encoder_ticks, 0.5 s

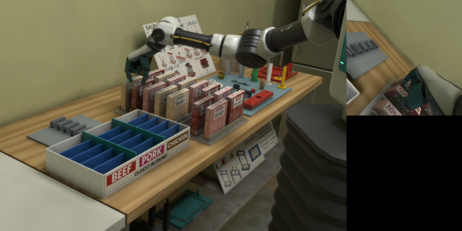R joints 26 55 59 45 -59 4, 464 -705 141, -1 1 -100, 87 -49 -1, 19, tips 15 23 124, 16 70 125, 6 43 75, -10 40 66, -21 39 59. Torso joints 448. Base. Camera 568 788 638, -15 -91 -39, -99 14 6
2345,2672,2714,2557,1374,2097,19,15,23,124,16,70,125,6,43,75,-10,40,66,-21,39,59,448,0,0,2048

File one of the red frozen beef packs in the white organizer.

2351,2668,2706,2554,1377,2092,19,15,23,124,16,71,125,6,43,75,-10,40,67,-21,39,59,448,-75,74,1932
